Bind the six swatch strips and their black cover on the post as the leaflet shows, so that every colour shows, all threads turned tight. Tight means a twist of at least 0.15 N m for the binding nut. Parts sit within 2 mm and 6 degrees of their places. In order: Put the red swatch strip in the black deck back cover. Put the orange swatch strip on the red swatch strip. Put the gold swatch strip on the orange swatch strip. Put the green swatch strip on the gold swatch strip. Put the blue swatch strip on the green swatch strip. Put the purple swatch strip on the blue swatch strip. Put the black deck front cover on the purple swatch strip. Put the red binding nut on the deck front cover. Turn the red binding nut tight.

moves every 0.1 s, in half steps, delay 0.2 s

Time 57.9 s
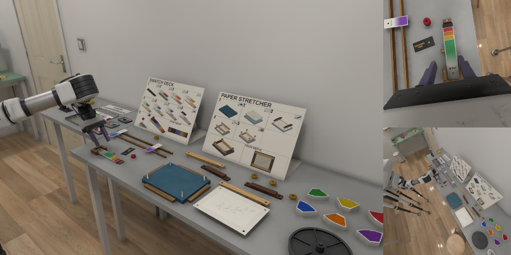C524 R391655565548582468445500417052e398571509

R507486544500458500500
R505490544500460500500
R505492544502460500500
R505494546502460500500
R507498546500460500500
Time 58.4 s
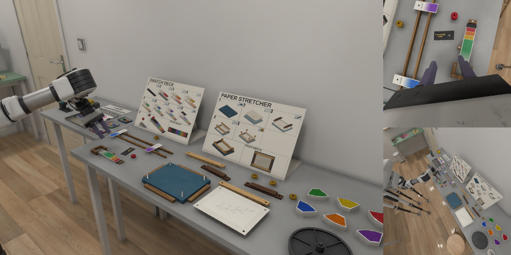C524 R392651577556582489481500402052e397567510

R505500546500460500500
R505500546500458500500
R505500546502458500500
R505500546502460500500
R505502546502460500500
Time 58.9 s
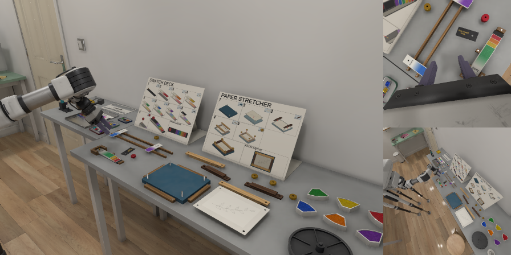C524 R393650588557582507513499401052e397567509

R505502546500460500500
R505504544500460500500
R505506544500460502500
R505508544502458502500
R503508546502458500500
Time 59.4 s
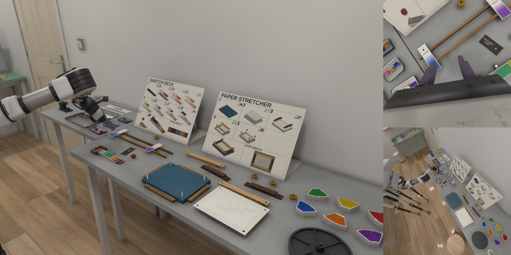C524 R395651599551582526546499411052e398568508

R503510546502460500500
R503520552500466500500e501516512
R505528556500474500500e497524524
R503528546500486500500e496524526
R504524528e495522522
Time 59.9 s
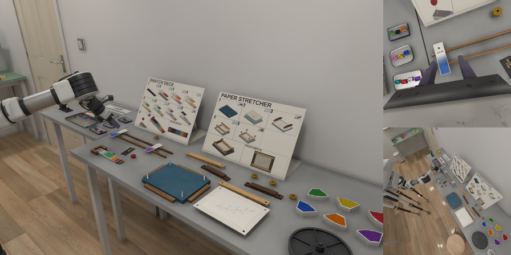C524 R396655613539582542574500433052e399572509

R501514514
R500504504502500500500
hold
hold
R500500500
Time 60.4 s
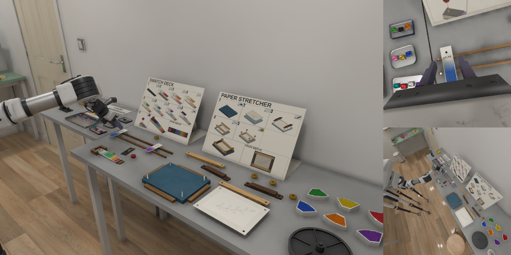C524 R396658617538582544575500434052e398575512

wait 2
R500504500
R500508500
R498518500
R498524500
R498530500
R500528500
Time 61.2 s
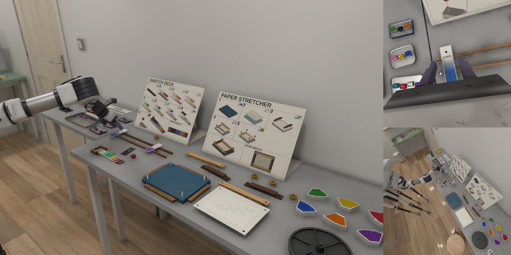C524 R396661617538582544575500434052e398577513

R500522500
R500512502
R498506500
hold
R500500500
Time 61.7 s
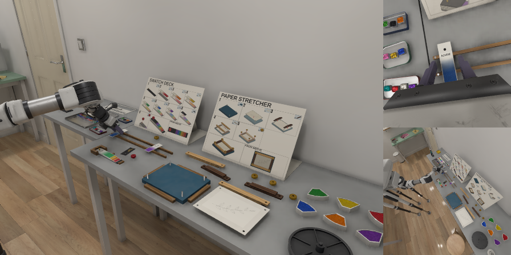C524 R396666617538582544575500434052e398581513

R502500500500502500460
R500500500500502500460
R500500500500500500460
hold
hold
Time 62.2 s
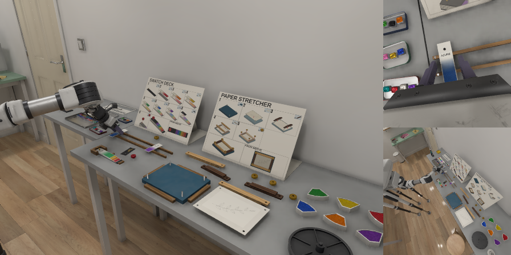C524 R396666617538582543575500434052e398581514

R500500500500500500460
hold
hold
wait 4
R500488500
R500472496
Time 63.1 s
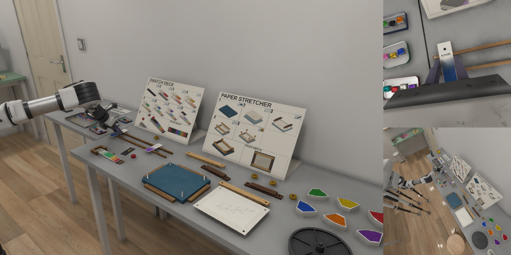C524 R396666617538582543575500434033e398581513

R499450488500496500500e503460478
R497440478500488500500e504450466
R498444468500476500500
R496460462500466500500
R495474458500460502500
